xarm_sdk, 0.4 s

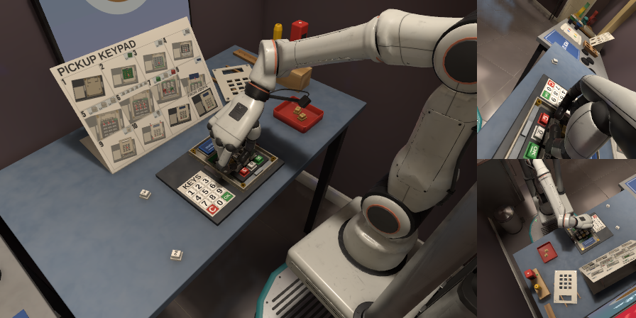R 410 171 897, 2 3 -100, -13 99 3, 3, tips 25 49 155, 26 83 157, 9 64 89, -14 60 80, -31 59 73. Base. Camera -52 531 1542, 54 -43 -73, -61 -79 1
arm.set_servo_cartesian([410.3, 171.3, 896.6, 178.3, 1.4, -172.6])
arm.set_gripper_position(21)
arm.move_thumb(24.5, 48.5, 154.8)
arm.move_index(25.8, 82.7, 156.8)
arm.move_middle(9.4, 63.8, 89.2)
arm.move_ring(-14.4, 60.2, 79.8)
arm.move_little(-31.0, 59.0, 72.5)
base.move(0.0, 0.0, 0.0)

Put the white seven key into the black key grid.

arm.set_servo_cartesian([410.3, 171.2, 896.1, 178.3, 1.3, -172.6])
arm.set_gripper_position(42)
arm.move_thumb(24.5, 46.4, 154.8)
arm.move_index(25.5, 84.7, 156.8)
arm.move_middle(9.4, 63.9, 89.2)
arm.move_ring(-14.7, 60.6, 79.4)
arm.move_little(-30.3, 58.8, 73.0)
base.move(0.1, -0.1, 0.0)
